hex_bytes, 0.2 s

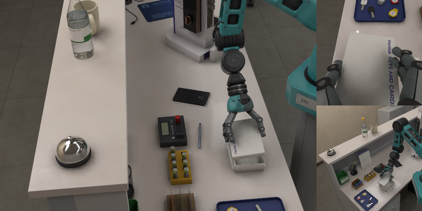R 208 1039 1115, 12 72 -68, -99 2 -16, 82, tips 0 -53 122, 19 44 123, 0 43 124, -19 53 122. Camera 1894, -3 63 77, 100 5 0

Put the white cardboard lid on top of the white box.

7BC7EC84C80980F7D85CA800800800800800800800800800800800800
